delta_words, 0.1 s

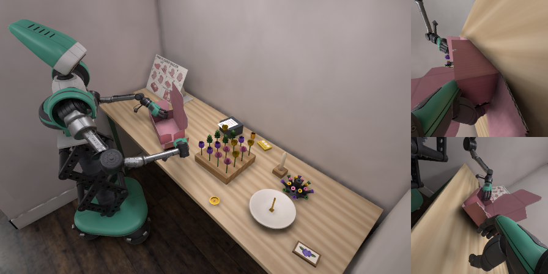R -145 962 1026, 14 92 36, -44 -26 86, 50, tips 15 14 125, 21 79 125, 4 79 125, -12 80 122, -28 82 110. L -296 997 1424, 69 66 31, -38 -4 93, 0, tips 12 -37 124, 23 -49 124, 3 -49 124, -12 -50 121, -27 -49 109. Base. Camera 1026, 0 64 77, 100 1 0

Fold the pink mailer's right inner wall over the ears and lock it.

R left 10 up 10 away 23 tipaway 0 close 1t500500500i500500500m500500500r500500500l500500500 L down 10 away 2 tipaway 0 open 1t506471487i497511495m501507497r501503499l500501500 B500500500
